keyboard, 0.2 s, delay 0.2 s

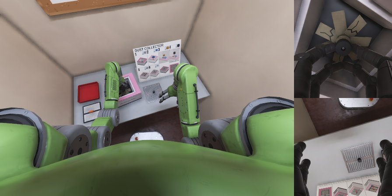R 160 584 261, 0 100 0, -100 0 -5, 126, tips 18 -74 147, 18 74 147, -18 74 147, -18 -74 147. L -218 741 427, 0 100 0, -63 0 -78, 21, tips 18 19 146, 18 -19 146, -18 -5 141, -18 6 142. Base. Camera 1616, 0 91 41, 100 0 0

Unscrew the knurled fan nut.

L> s7 q22 x15
